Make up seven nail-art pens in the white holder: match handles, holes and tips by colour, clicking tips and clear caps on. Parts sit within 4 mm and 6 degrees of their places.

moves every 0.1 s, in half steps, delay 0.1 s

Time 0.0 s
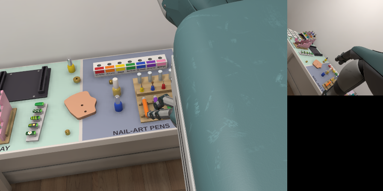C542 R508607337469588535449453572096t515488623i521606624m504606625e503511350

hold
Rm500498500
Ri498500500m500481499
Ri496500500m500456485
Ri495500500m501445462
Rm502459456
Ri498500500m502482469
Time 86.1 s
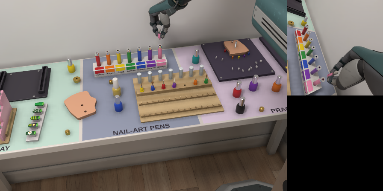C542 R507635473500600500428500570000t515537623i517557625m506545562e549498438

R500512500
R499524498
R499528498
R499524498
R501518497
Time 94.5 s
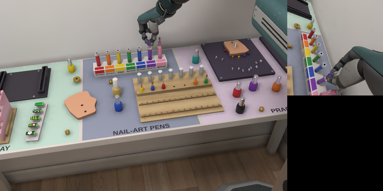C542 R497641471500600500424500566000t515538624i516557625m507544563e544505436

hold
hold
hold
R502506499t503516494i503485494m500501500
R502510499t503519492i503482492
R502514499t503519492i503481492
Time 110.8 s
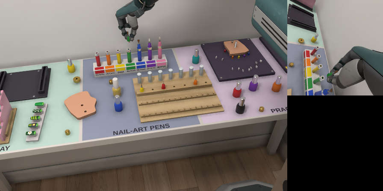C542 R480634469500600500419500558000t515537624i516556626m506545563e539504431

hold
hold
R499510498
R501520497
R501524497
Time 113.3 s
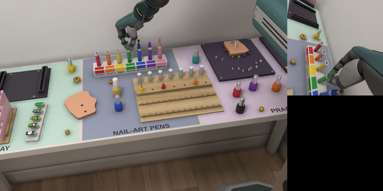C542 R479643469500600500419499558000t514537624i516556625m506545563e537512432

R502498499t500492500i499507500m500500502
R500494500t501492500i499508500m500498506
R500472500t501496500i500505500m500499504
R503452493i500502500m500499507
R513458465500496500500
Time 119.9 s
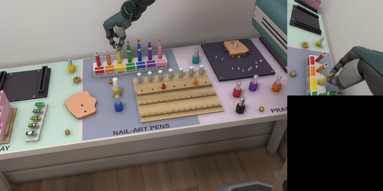C542 R470642467500600500416500555000t515537624i516556625m507545563e535514429

R502508499t502514496i502486495
R502512499t502519493i503481492
R503516501t503520492i504480491
R503522501
R504526499
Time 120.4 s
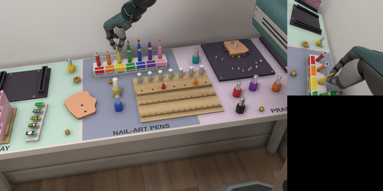C542 R470643467500600500416500555000t515537624i516556625m507545563e534515430

R505526497
R505526497
hold
hold
R503516498t501510497i502490497
R503508498t500501500i500500501
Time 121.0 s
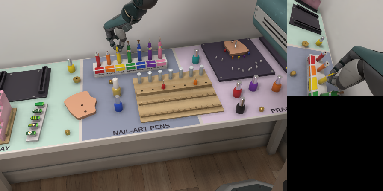C542 R470644467499600501416499555000t515537624i516555625m507545563e534516430

R502502499t500498500i500502500
R500500500t500496500i499504499
R500498500t500494500i499507499m500500502
R500494500t500493500i499508500m500497504
R500476500t500496500m500500505
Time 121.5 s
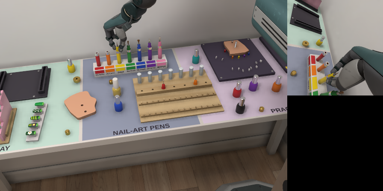C542 R470643467500600500416500555005t515532624i516560625m507545563e534515430

R506456498i500502500m500500504
R528446488m499502505
R556450476500502500500i500499500m499500506
R581474467
R597502458499504498500m500499503
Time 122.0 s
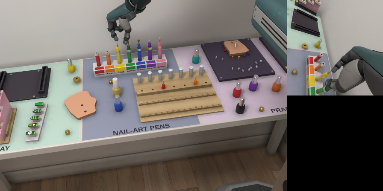C542 R475633465500600500417500555011t515528624i515565625m506544571e538504428

R605520456499504498500
R606526457500506500500m500500501
R606528457500506500500
R605530456499506498500
R603534457499506498500
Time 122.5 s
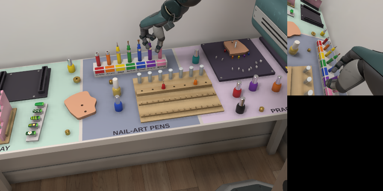C542 R503637453499600500419499559011t515528624i515565625m506543574e542498429

R602536458499508498500
R600538459500508500500
R594540463500508500500
R570538472499506498500
R544532483499504498500
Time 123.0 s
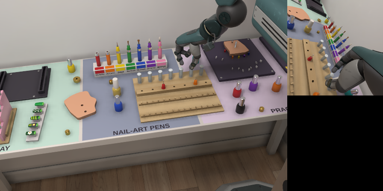C542 R529646442500600500423499564011t515528624i515565625m506543574e542507436

R522520493500502500500
hold
hold
hold
R499508498
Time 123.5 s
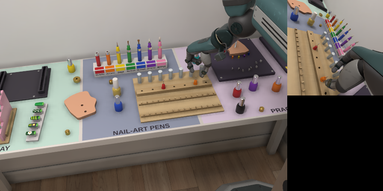C542 R535651440500600500425500566011t515528624i515565625m506543574e542513439

R499520498
R499532498
R499536498
R500532500
R500522500
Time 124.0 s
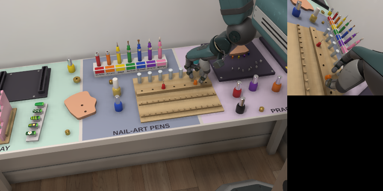C542 R535657439500600500425500566011t515528624i515565625m506543574e541519439

R500512500
hold
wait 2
Rt500504500i500496500
hold
Rt500504500i500496500
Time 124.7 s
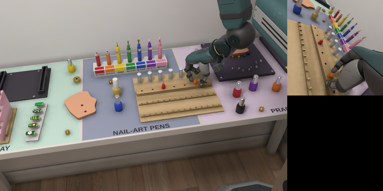C542 R535660439500600500425500566008t515530624i515563625m506543574e540522440

Rt500504500i500496500
Ri500496500
Rt500504500i501496500
Rt500504500i501496500
Rt500499500i500499500
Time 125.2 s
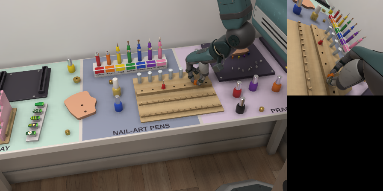C542 R535660439500600500425500566001t515535624i516558626m506544574e540522440

Rt500504498i500495498m500500499
Rt501508497i501491497m500500497
Rt501512496i502490496
Rm500500497
R498490501m500500497
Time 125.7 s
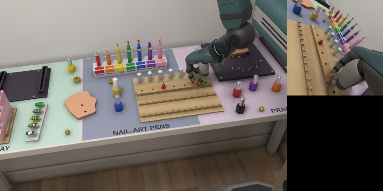C542 R535660439500600500425500566000t515536624i516556625m506544572e540522440

R492472503500498500500i501490497m500500497
R469456511500496500500t502510497m500500497
R435448525500492500500m500500497
R407446534500490500500
R396446539500490500500i502490496m500500497
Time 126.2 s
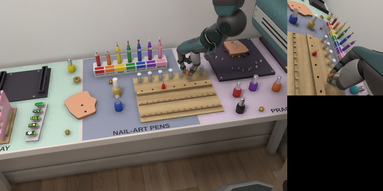C542 R525650443500600500422500563000t515536624i516556625m506544567e540512437

R393450538500492500500
R392452539500492500500
R389454539500492500500m500501498
R389458539500494500500
R389462539500494500500
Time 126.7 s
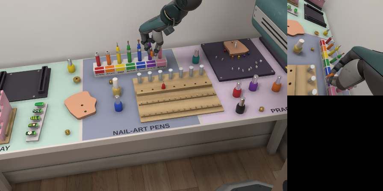C542 R496637454500600500417500556000t515536624i517556625m506545564e540500429

R390466541501494502500
R390474541501494502500
R387484540
R407502534500498500500
R440524521501498502500
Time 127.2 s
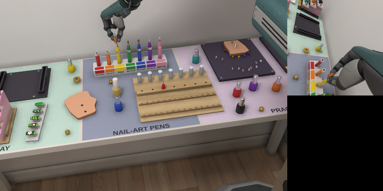C542 R467631464501600500415501553000t515536624i517556625m506545563e536504426

R471528510
R491516504
R500504500
hold
hold
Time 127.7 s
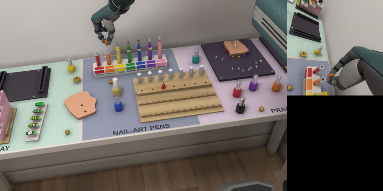C542 R461635466500600500415500552000t515536624i517556625m506545563e533513427

hold
R499512498
R498522497
R498526497
R499522498
R500518500500500500500t503511497m500500499
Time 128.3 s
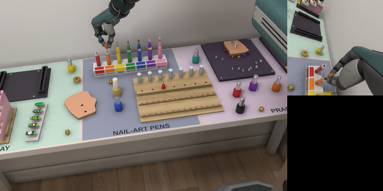C542 R461639466500600500414500552000t515536624i517556625m506545563e533516427

R500514500
hold
R502508499
hold
hold
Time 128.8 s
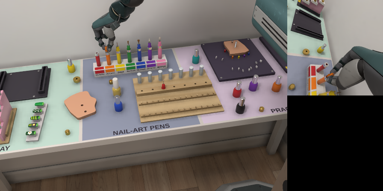C542 R460642466500600500414500552000t516536624i517556625m506545563e532518427

R503508501t503512496i502488495
R503512501t503518493i503483492
R503518501t503519493i503482492
R503522498
R503526498i501481492
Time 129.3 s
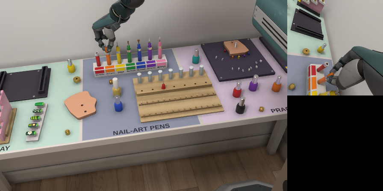C542 R461643466499600500414499552000t516537624i518556625m506545562e532519428

R506528498
R506528498t502518493i499482492
hold
hold
Rt505510497i495492497
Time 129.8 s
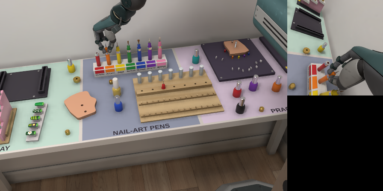C542 R461644466499600500415499552000t512542622i524549623m506545562e532521428

R497512502t505504500i496502501m500500501
R497498507t506506499i497501501m500500502
R497488509t507509497i499498499
R498484511t508511497i500497499
R499480513t507512496i500495498
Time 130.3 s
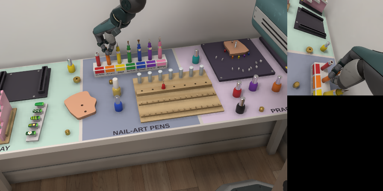C542 R461646464500600500414500551000t509542622i519543621m506545563e531521427

Rt508513496i501496498
hold
Ri500495497
Rt507511496m500500499
R497500502
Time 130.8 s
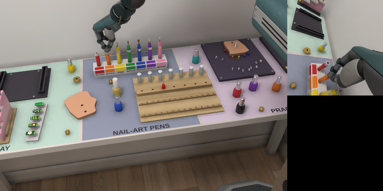C542 R461643466500600500414500552000t510545621i520542621m506545564e532519428

Rt508505498i500501500m500499502
R498498504t508493502i498513504m500500506
Rt507486503i497522505m500498508
Rt507485503i496524505m500499508
Ri496527505
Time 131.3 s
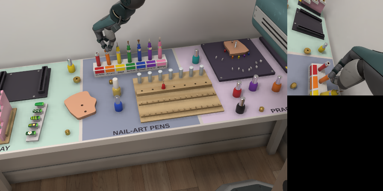C542 R461643465500600500414500552000t509541622i518544620m506544569e532519427

R497500509i495529506
Ri495530505
Ri495532505
Ri494535505
R495498513i494536505
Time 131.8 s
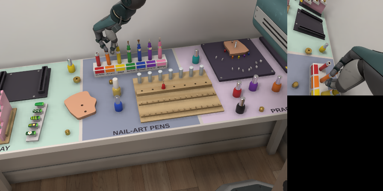C542 R462643464500600500414500551004t515529624i517552621m506543574e532519427

R493482514i494538504
R496462512i494540504
R517444500i494539502
R553448471i500494500
R576470449i503477500
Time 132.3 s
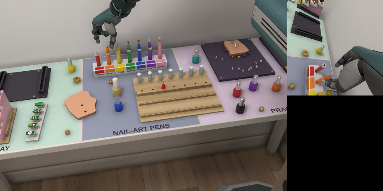C542 R463636465500600500414500552024t515528624i512591626m506543574e534512427

R587502439500498500500i503475500
R592524440i502486499
R593532442
R591538441
R589542442
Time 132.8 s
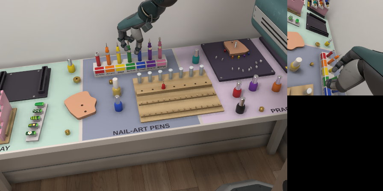C542 R485636450499600500414499551012t515528624i515566625m506543574e537500424

R586546445499498498500i500499500
R580548451
R559544462
R538538477
R517522489
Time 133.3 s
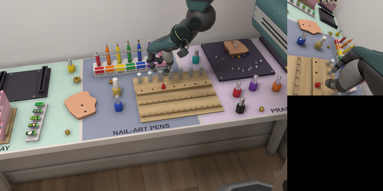C542 R506648437500600500414499550011t515528624i515565625m506543574e534507425

hold
R501500502
hold
hold
R499500498
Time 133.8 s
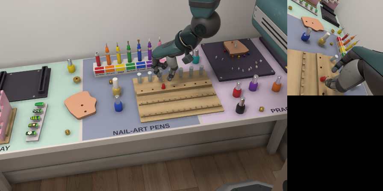C542 R508651436500600500414500551011t515528624i515565625m506543574e534510425

hold
R500500500
hold
R500506500
R499514498
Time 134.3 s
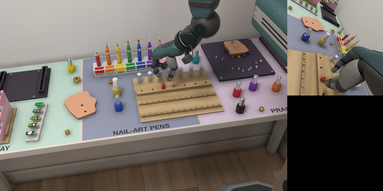C542 R508651436500600500414500550011t515528624i515565625m506543574e533510425

R499524498
R499534498
R500536500
R500528500
R500516500
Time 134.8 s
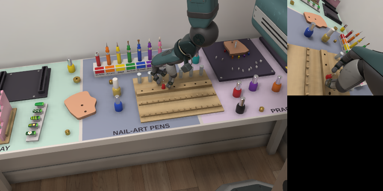C542 R508658435500600500414500550011t515528624i515565625m506543574e532517426

R502508499
hold
hold
Rt500505500i500495500
hold
Ri501494500
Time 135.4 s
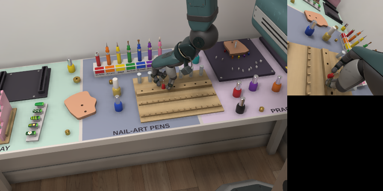C542 R508660435500600500414500550008t515531624i515563626m506543574e531519426

Rt500504500i501494500
Rt500504500i501494500
Rt500504500i501494500
Rt500501500i501494500
Rt500504499i501494498
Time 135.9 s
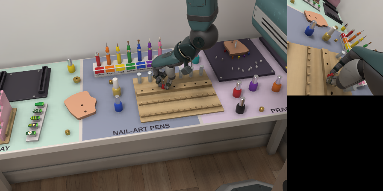C542 R508660435500600500414500550000t515535625i516557627m506543574e531519426

Rt500509497i501490496m500500497
Rt501513495i502488494
R498492501t501512496m500500497
R495474503t501513496i502487495m500500497
R473458513i502487496m500500497
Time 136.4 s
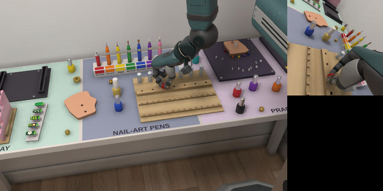C542 R508658436500600500414500550000t515536624i516556625m506543571e531518426

R444452531m500500497
R418452543500498500500
R408454550t502512496m500500497
R402456552
R402458552
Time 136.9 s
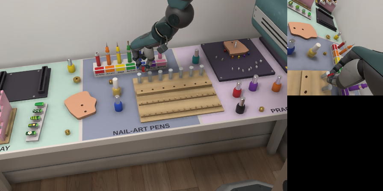C542 R490646445500600500413500550000t515537624i516556626m506544567e534508424

R402460552m500500497
R402462554500498500500
R403466553
R403468553m500501499
R418478543
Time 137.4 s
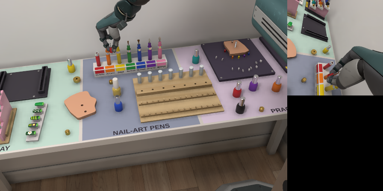C542 R463636459501600500413501549000t515537624i516556626m507544563e533510424

R442494532
R466504518
hold
R498500501
hold
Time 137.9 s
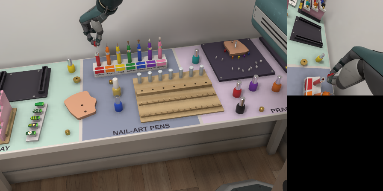C542 R452635465500600500413500549000t515537624i516556626m507545563e531518425

hold
R498512501
R497522499
R499526498
R499522498
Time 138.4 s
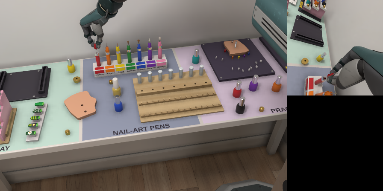C542 R452638465500600500413500549000t515537624i516556626m507545563e530520425

R500518500
R500514500
R500510500
hold
hold
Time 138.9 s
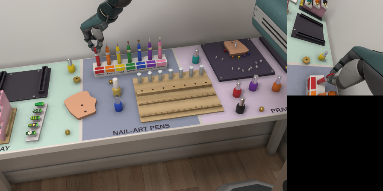C542 R451642465500600500413500549000t515537624i516556626m507545563e530523425

R502508499t503514495i502484494
R503512501t504520493i504479491
R503518501t503520492i504478490
R503524501
R504528499
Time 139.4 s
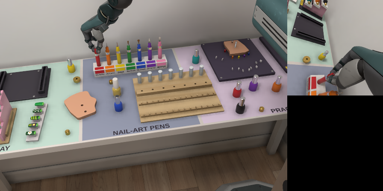C542 R451643465500600500413500549000t516537624i516555626m507545563e530525426

R506530498
R506530498
hold
hold
R505520497t501511497i501489496
R505510497t500501500i500500501
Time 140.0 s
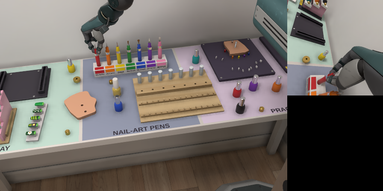C542 R451643465499600501413498549000t516536624i517554625m507545563e530526426

R502504499t500498500i500502500
R502500499t500496500i500504500
R502498499t500493500i499509499m500499503
R500494500t499492500i498510499m500497504
R500478500t499497500i498507499m500499507
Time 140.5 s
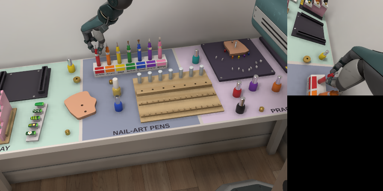C542 R451643465500600500413500549005t516532624i517559626m507544564e530525425

R505460497i499502500m500500504
R525448488m500500503
R551450475m500500502
R575480464m500500502
R589516457m500500502
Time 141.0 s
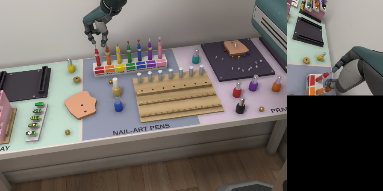C542 R457633462500600500413500549011t515528624i515566625m507543570e532512424

R592542455m500500502
R589550457499502498500m500500502
R586556459
R576558463m499501502
R556552472
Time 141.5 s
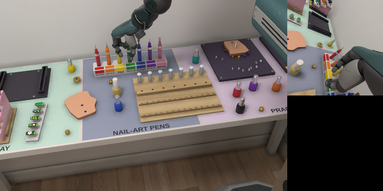C542 R480643451500600500413500550011t515528624i515565625m507542573e534508424

R532542483
R514524493
R504508499
hold
hold
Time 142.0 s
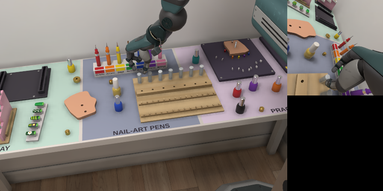C542 R488651447500600500413500550011t515528624i515565625m506543574e533513426

R499508498
R501518497
R501528497
R499534498
R500530500
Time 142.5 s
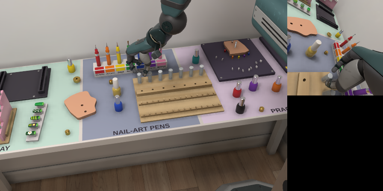C542 R488655446500600500413500550011t515528624i515565625m506543574e532516426

R500520500
R500510500
hold
hold
hold
